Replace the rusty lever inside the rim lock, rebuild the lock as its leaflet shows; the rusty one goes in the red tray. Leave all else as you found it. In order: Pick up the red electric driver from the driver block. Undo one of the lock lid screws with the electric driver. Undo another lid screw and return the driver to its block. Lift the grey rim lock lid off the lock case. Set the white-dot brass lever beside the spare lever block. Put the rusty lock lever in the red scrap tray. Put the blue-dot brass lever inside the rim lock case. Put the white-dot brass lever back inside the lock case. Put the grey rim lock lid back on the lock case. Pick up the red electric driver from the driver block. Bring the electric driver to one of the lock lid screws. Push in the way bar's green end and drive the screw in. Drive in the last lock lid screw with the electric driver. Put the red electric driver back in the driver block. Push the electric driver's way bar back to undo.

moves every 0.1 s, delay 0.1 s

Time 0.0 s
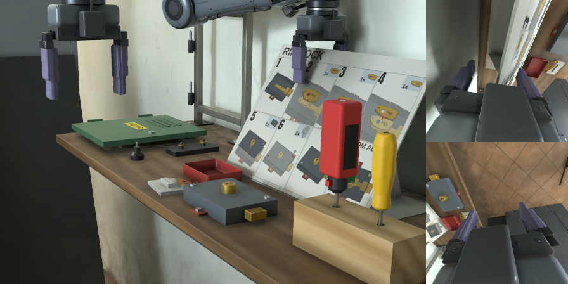C514 R453539479500600500414500450094e386442485 L555544566500600500414500450094e485508618

hold
R497499500500497500500 L500494499498500499500
R493498500500492500500 L501485497496500497500
R486497499500485500500 L501476494493500496500
R479496499500477500500 L502467493490500495500
R475495499500472500500 L501463491488500493500
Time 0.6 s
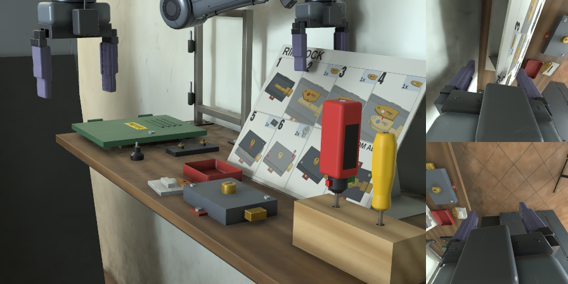C514 R447538478500600500427500431094e380440483 L556534563506599489414500450094e483508617

R472494499500469500500 L499463488488500493500
R470494499500468500500e473485492 L489469483490504494500
R470494499500467500500e473485494 L476478477493509496500
R470494500500467501500e474486495 L465490473496513498500e482502495
R471494499500467500500e475486496 L460501471498514499500e483504498
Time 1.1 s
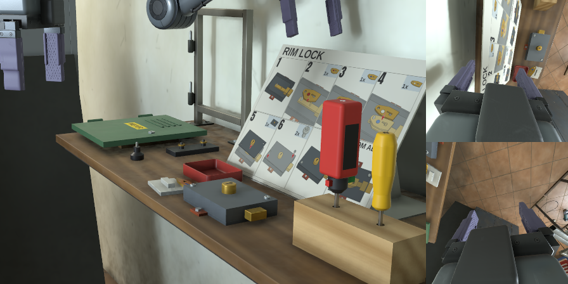C514 R431534478500600500481500402094e365433479 L546519553513595472408500460094e474509613

R471493499500467500500 L465506476500512500500e486504499
R470493499500467500500 L476504484500509501500e489500498
R472494500500469500500 L487502491500505501500e494500498
R474495500500472501500
R480496499500478501500
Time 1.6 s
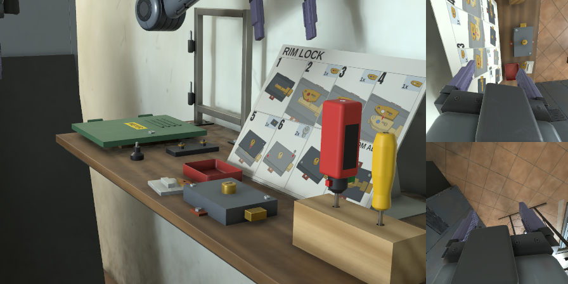C514 R415531478500600499541499409094e350426478 L534521545508595470404500474094e470510613

R487497500501485500500
R493498500501491500500 L500500500
hold
R500500500
hold
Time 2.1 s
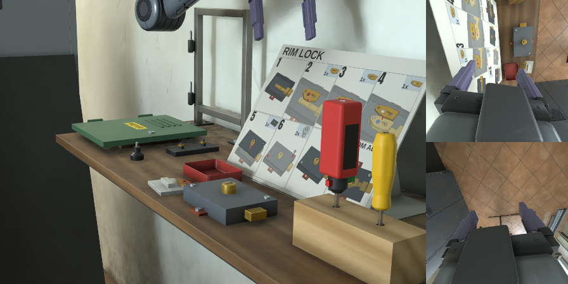C514 R411530478500600500554500416094e347425479 L535521545508595470404500474094e469510613

hold
B500499502
B502495507
B504490513
B505485520
B507481527
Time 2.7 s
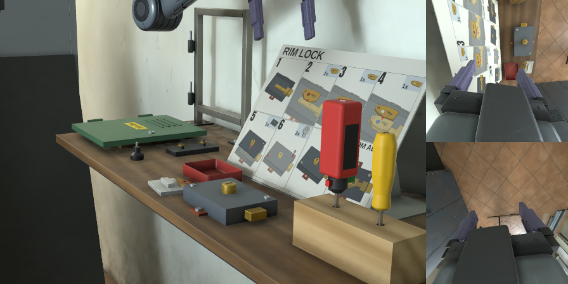C514 R413530475500600500557500418094e349425473 L534521547509595470405500470094e466510612

B509477534
B511472540
B513468545
B514464551
B516461556
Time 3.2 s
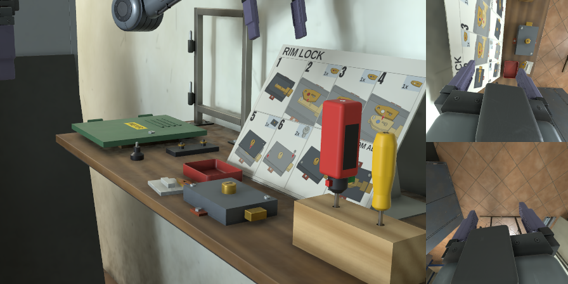C514 R424530464500600500570500428094e360425452 L531521554514595472411500455094e454510608

B517457561
B519454566
B520452569
B521450573
B522448576
